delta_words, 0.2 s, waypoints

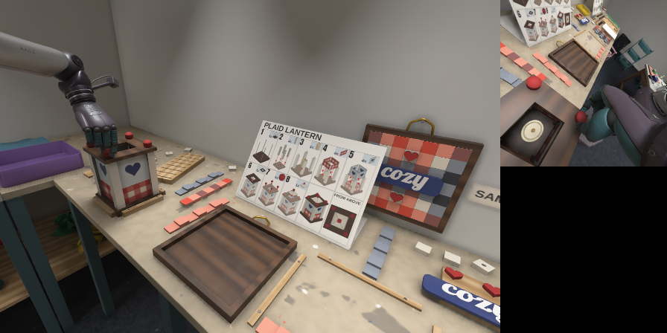R -395 254 631, -8 100 6, 82 10 -57, 8, tips 12 31 124, 16 63 125, 7 45 63, -10 43 56, -22 42 51. Base. Camera 466, 2 41 91, 100 -4 0

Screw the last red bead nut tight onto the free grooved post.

R left 1 near 1 cw 13 tipleft 1 close 8t512542478i508461478m500500500r500500500l500500500 B500500500
